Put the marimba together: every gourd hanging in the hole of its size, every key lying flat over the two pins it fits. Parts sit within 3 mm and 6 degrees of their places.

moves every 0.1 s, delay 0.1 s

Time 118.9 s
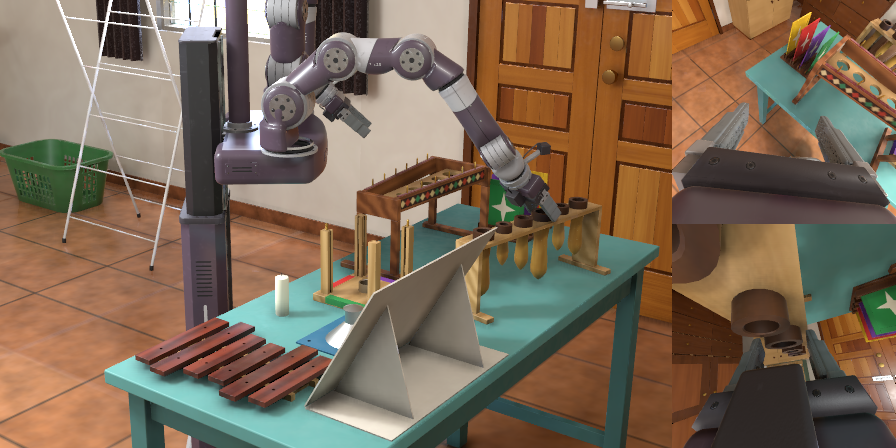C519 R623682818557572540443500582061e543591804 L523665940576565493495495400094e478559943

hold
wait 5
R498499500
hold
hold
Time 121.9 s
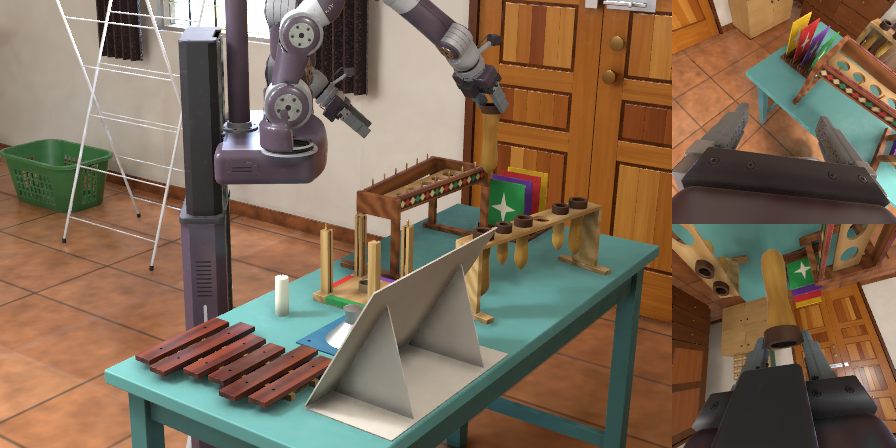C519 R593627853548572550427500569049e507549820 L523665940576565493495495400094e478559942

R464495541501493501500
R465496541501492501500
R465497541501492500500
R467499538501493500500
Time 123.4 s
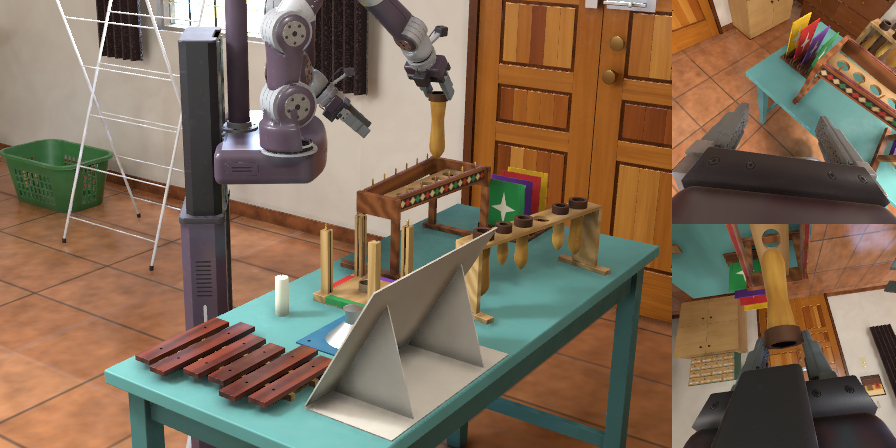C519 R566627885537572559416500554049e494545827 L523665941576565493495495400094e478559943

hold
R505503507
R511507515
R517511522
R520513525
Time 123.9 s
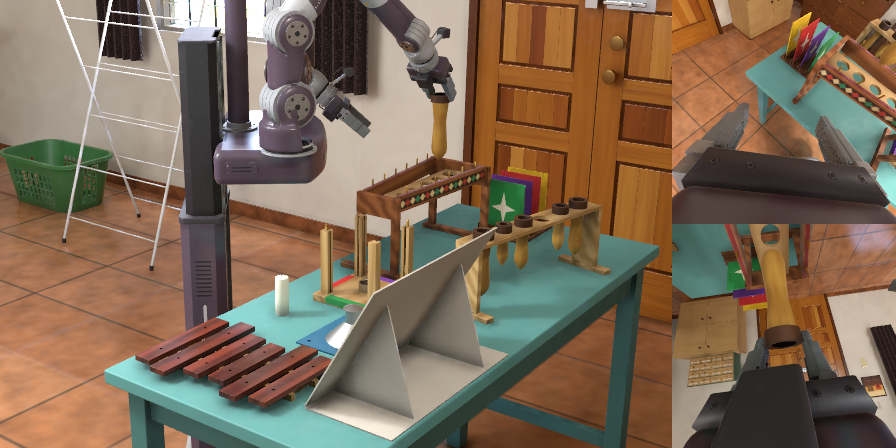C519 R569629889537572559416500554049e498547829 L523665940576565493495495400094e478559943

R518516525501500500500
R515519521
R509523512
R503525504
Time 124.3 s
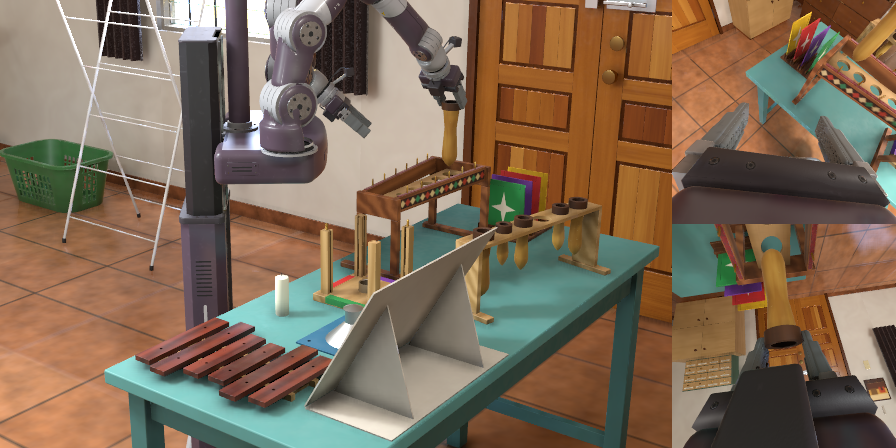C519 R577637899536572559415499553049e508553837 L523665941576565493495495400094e478559942

R500527500
R499530498
R499536498
R499541498500500500500
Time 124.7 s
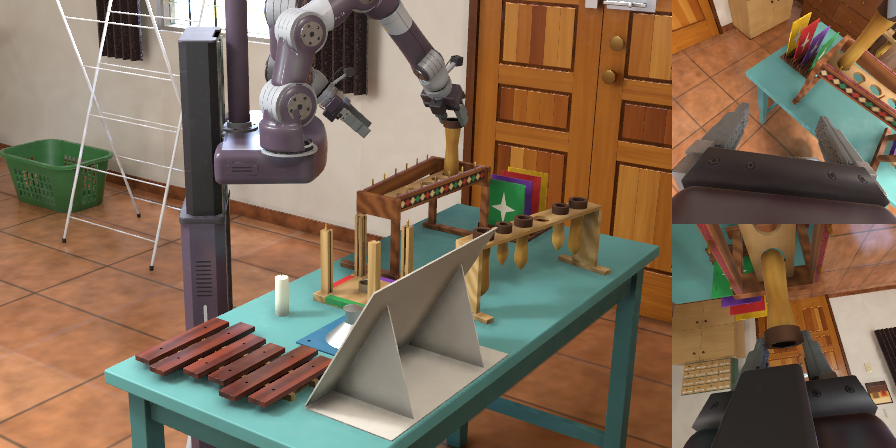C519 R578649901537572559415499553049e513561840 L523665941576565493495495400094e478559943

R499547498
R499547498
R498539498
R498529498
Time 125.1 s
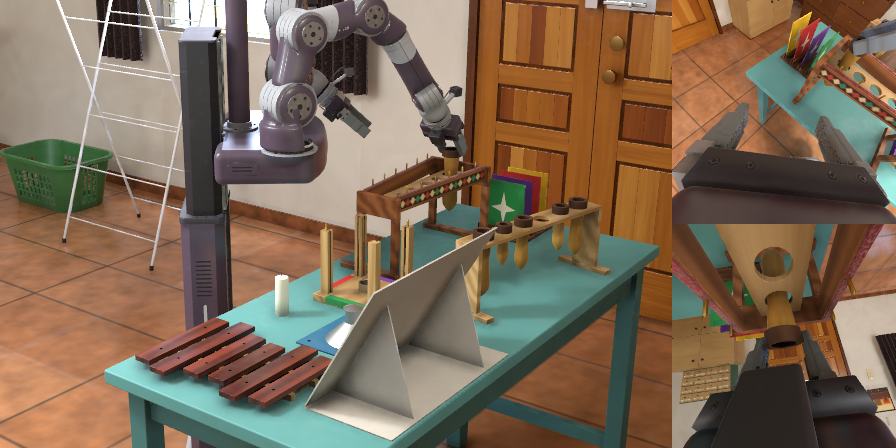C519 R578669901536572559415499553049e518576843 L523665941576565493495495400094e478559943

R499519498
R499512498500500500510
R499505499500500500508
hold
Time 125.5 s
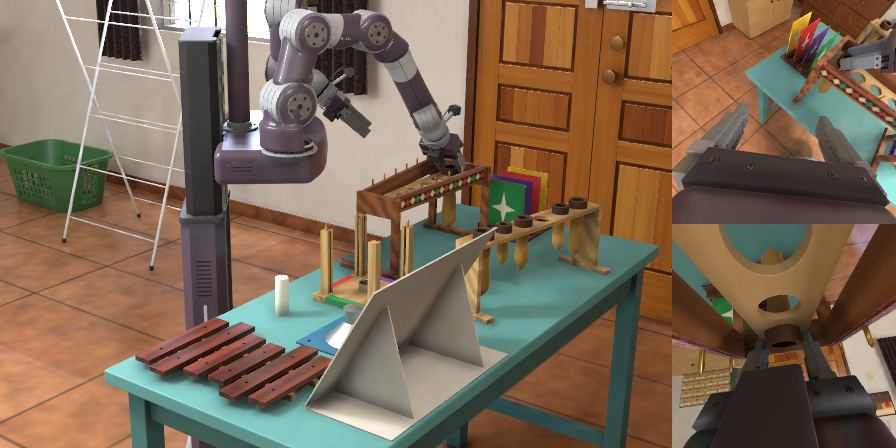C519 R577679901536572559415499553058e519584844 L523665941576565493495495400094e478559943

hold
hold
hold
R499489499
R499478498
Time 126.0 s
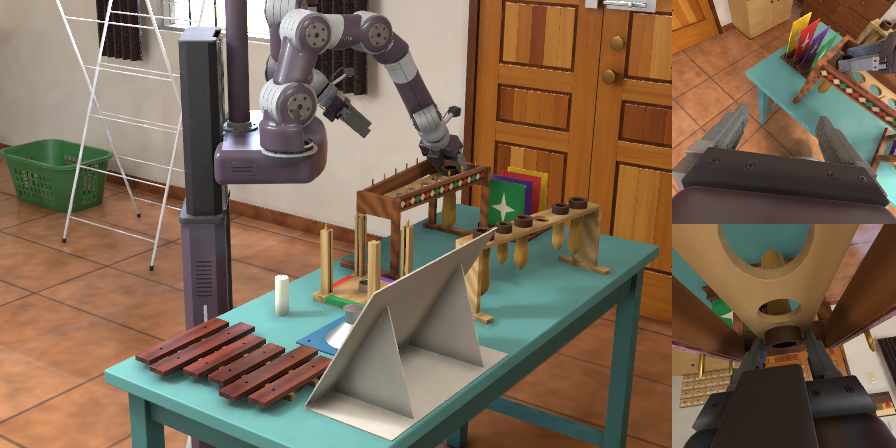C519 R577679901536572559415499553057e519584844 L523665941576565493495495400094e478559943

R500468496500501500500
R500463490500502500500
R501467476499504500500
R502477461499507501503
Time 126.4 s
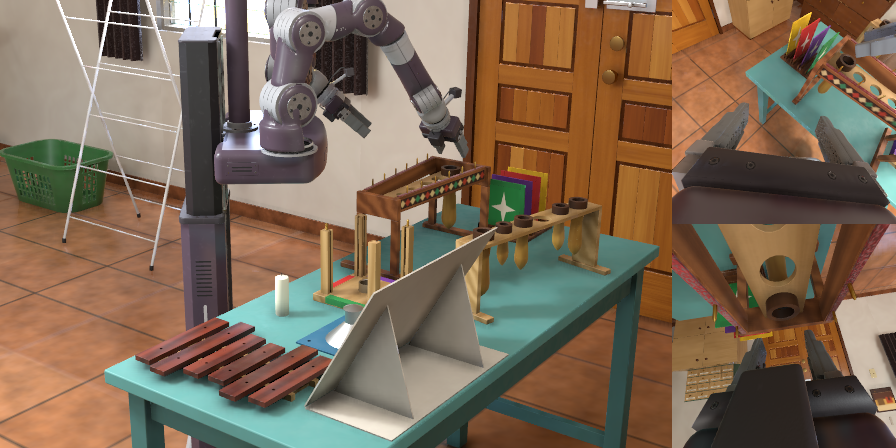C519 R578665897538572558417500555057e516574841 L523665941576565493495495400094e478559943

R503487452499509501500
R503495448499509501500
R502500446499510501500
R502501446499510501500
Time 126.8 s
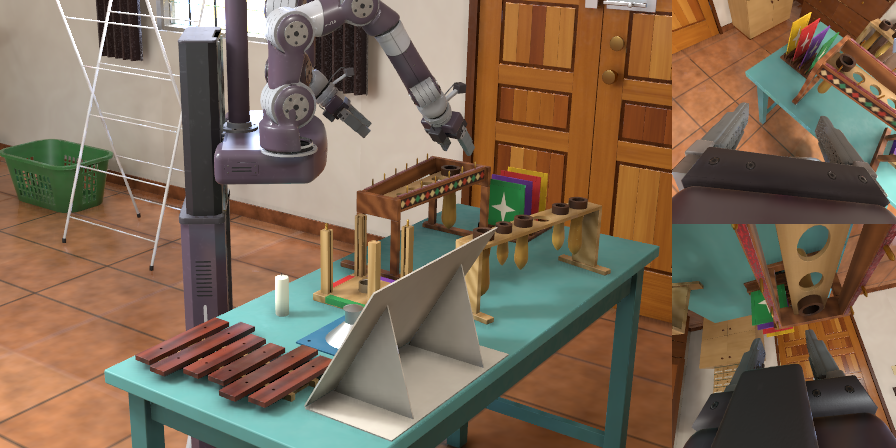C519 R579661877545573552425499566060e512566832 L523665940576565493495495400094e478559943

R502501446499510501500
R502501446498510501504
R502502446498510501500
R503501446499511500500
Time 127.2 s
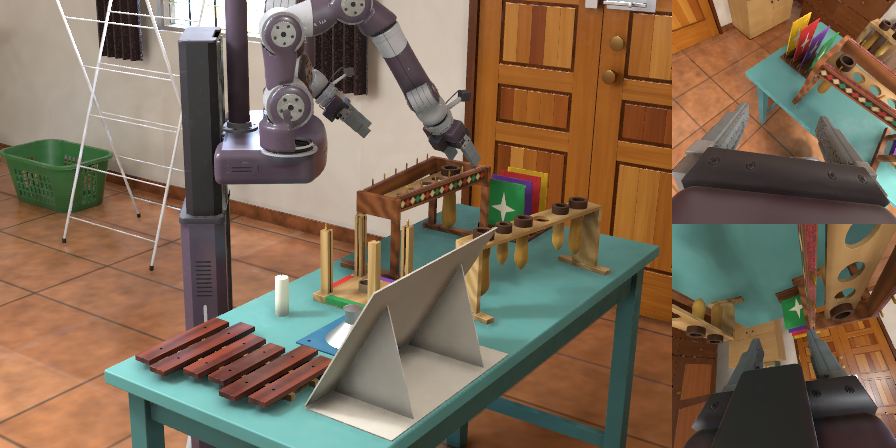C519 R580661853551574544435499576064e509564823 L523665940576565493495495400094e478559943

R503501446499511500500
R503501446499510500500
R502501446499510501500
R502501446499510501503
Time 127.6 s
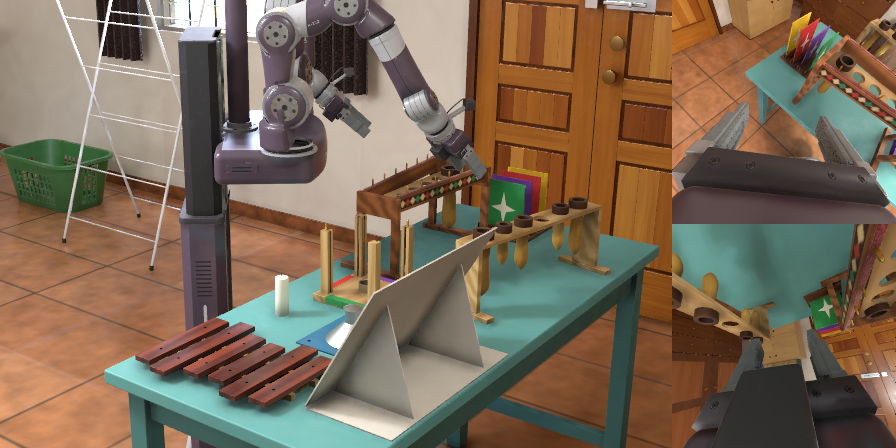C519 R582661830557574536447500585064e507564815 L523665940576565493495495400094e478559943

R503501446499510500500
R503501446499511500500
R502501446499511500500
R502502447499510500500
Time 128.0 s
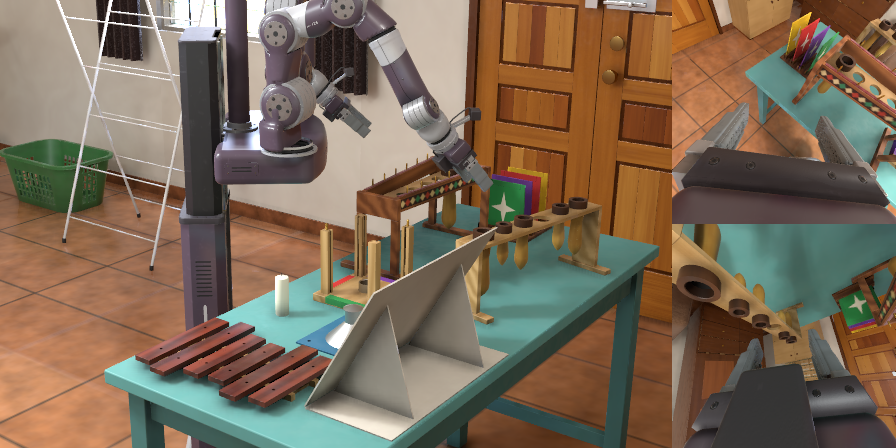C519 R583662806561575526461500592067e508564806 L523665940576565493495495400094e478559943

R503507448500510499500
R502513453500509499503
R501517468499506500500
R500518484499504500500
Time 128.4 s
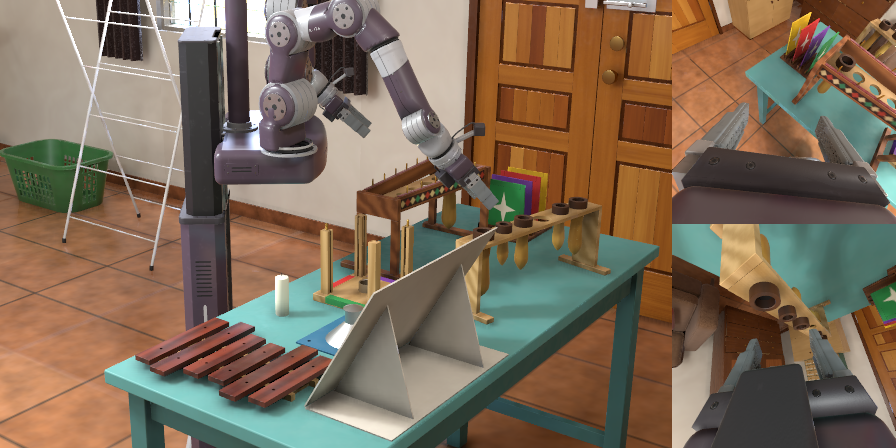C519 R584666786564574519473499596070e511567797 L523665940576565493495495400094e478559943

R500511494
R499503498
R499500500
hold
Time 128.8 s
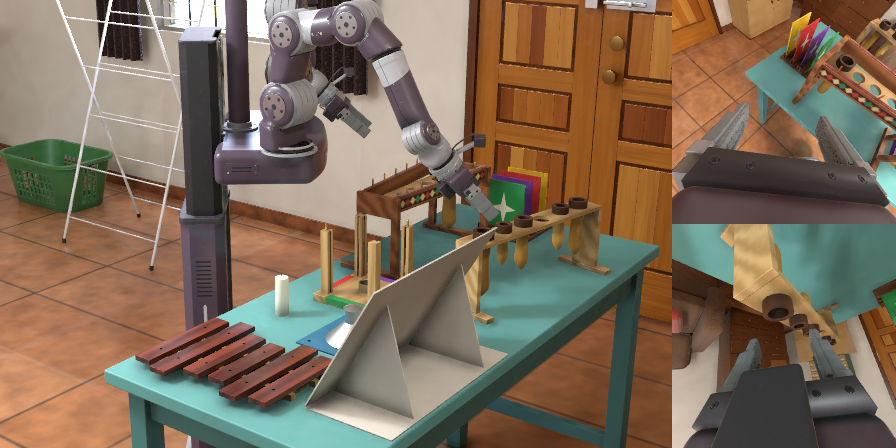C519 R584670783565574517475500597070e512571794 L523665940576565493495495400094e478559943

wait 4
R499499501
hold
hold
hold
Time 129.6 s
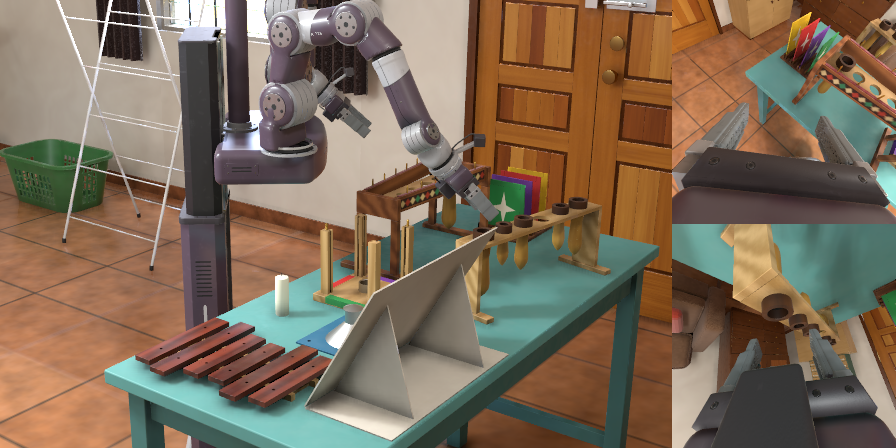C519 R584670783565574517475500597070e512571794 L523665940576565493495495400094e478559943

R501506500500500500493
R502513500500500500489
R503519500
R502521500
R500519499
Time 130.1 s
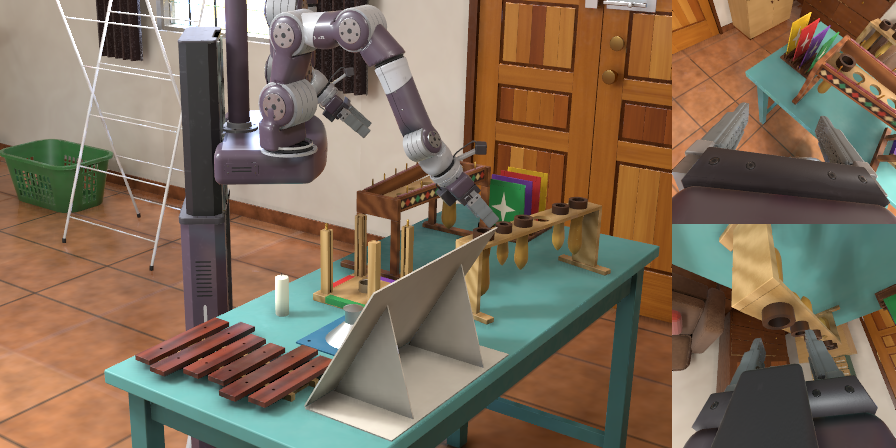C519 R585676783565574517475500597059e514575793 L523665940576565493495495400094e478559943

R499515499
R498508500
R499502500
hold
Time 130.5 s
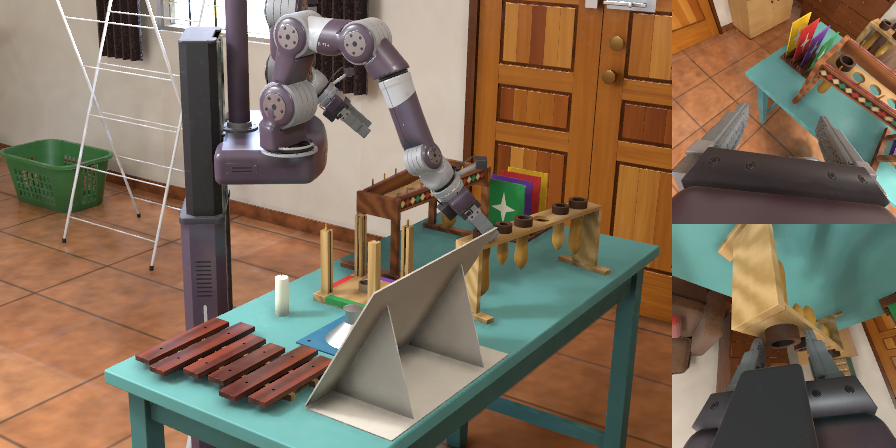C519 R585682783565574517475500597059e516581792 L523665940576565493495495400094e478559943

R500499501500500500479
hold
R499499500
hold
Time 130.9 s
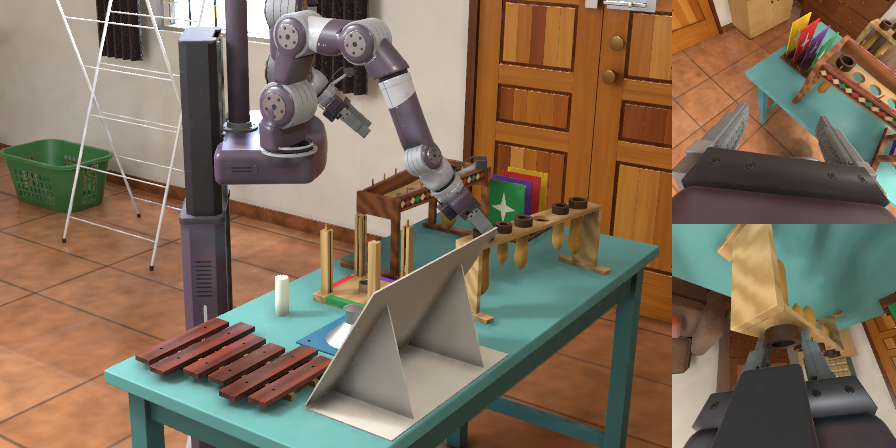C519 R585682783565574517475500597046e517581792 L523665940576565493495495400094e478559943

hold
hold
R500489500
R500478500
R500465500
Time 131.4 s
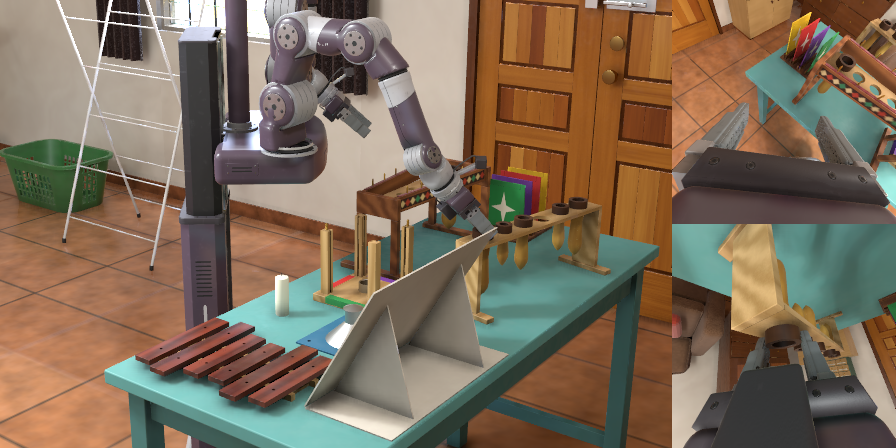C519 R585681783565574517475500597046e516580792 L523665940576565493495495400094e478559943

R500455500
R500449500
R500446500
R500446501
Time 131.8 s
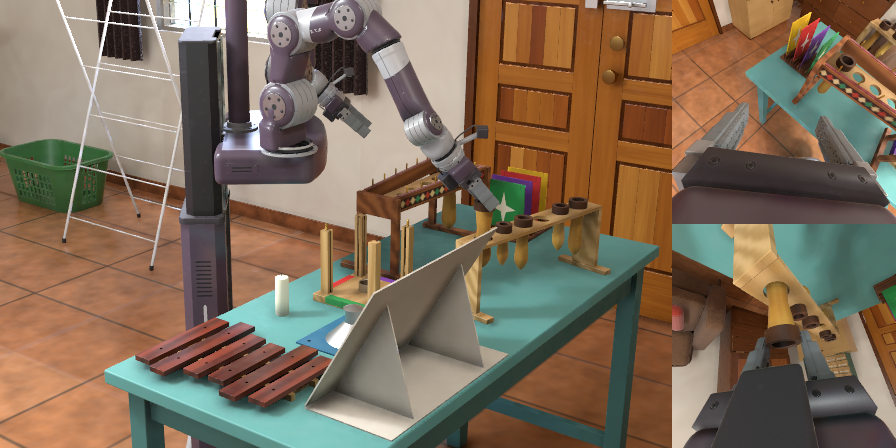C519 R585663783565574516475500597046e510566796 L523665940576565493495495400094e478559943

R500447503
R497454515500498500500
R494463529500495500500
R491474543500493500500
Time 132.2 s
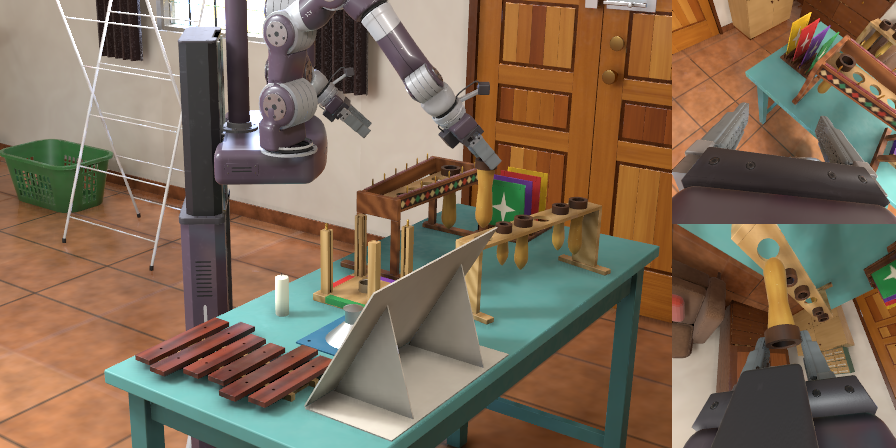C519 R585641786565574517474500597046e502553802 L523665940576565493495495400094e478559943

R488484550500491501500
R487491554500489501500
R487494555501489501500e488491515 Le500500499
R486496555501489501500
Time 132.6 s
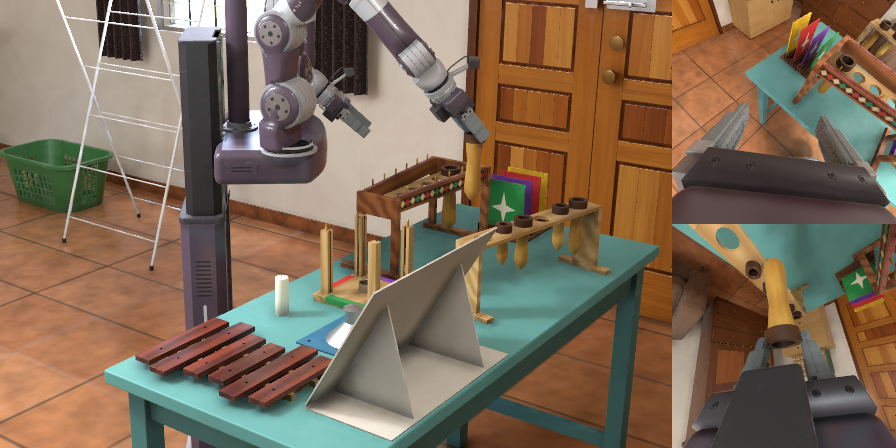C519 R580633807562575524463501593046e493547811 L523665940576565493495495400094e478559942

R486496555501488501500
R486496555501487500500
R486496555501487500500
R486496555501487500500
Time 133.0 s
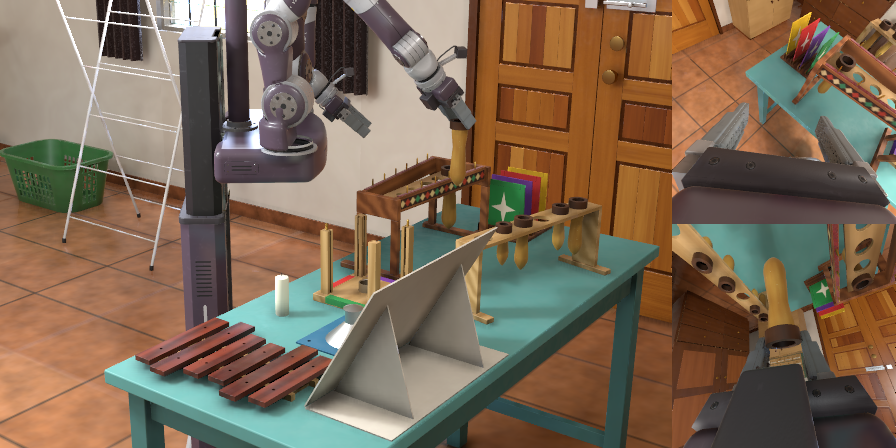C519 R574631831556575534448501585046e488545816 L523665940576565493495495400094e478559942

R486496555501486500500
R486497555502486500500
R486497554502487500500
R486497553501488500500
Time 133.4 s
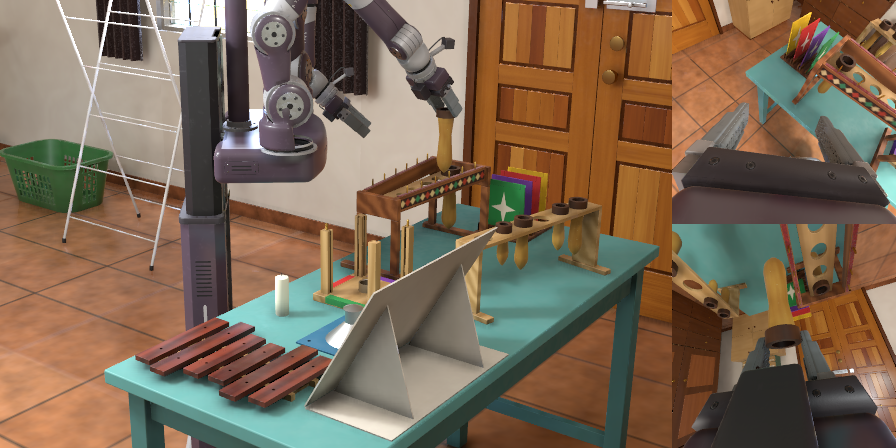C519 R568630855549575544433501574046e486544820 L523665940576565493495495400094e478559942

R487498551501489500500
R489502540502491500500
R492505527502494499500
R496504512
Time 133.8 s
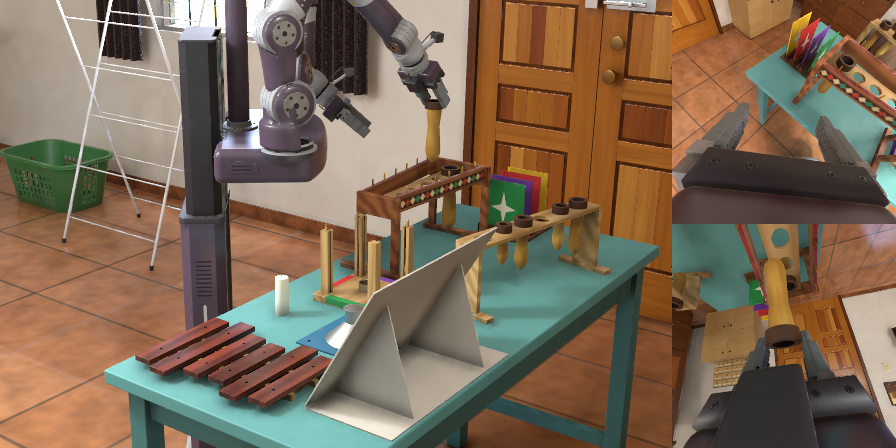C519 R563630876542575551422500563046e489544824 L523665941576565493495495400094e478559942

R499501503501499500500
hold
hold
hold
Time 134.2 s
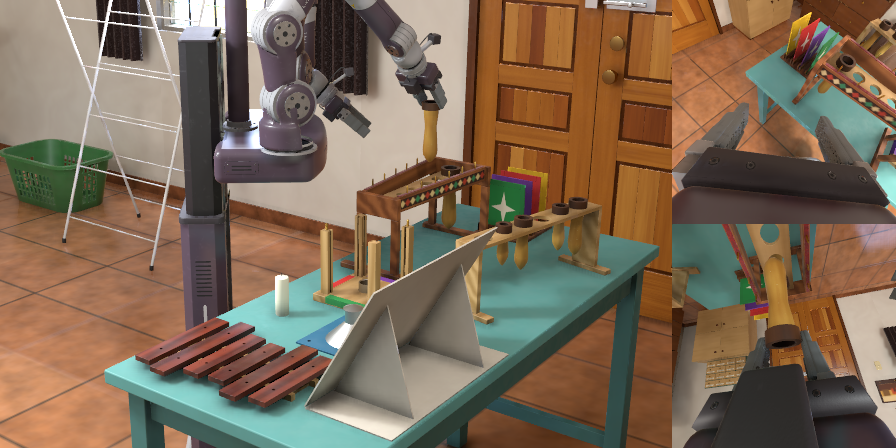C519 R562631879541574554421500561046e490545825 L523665940576565493495495400094e478559942

hold
hold
hold
R499500498
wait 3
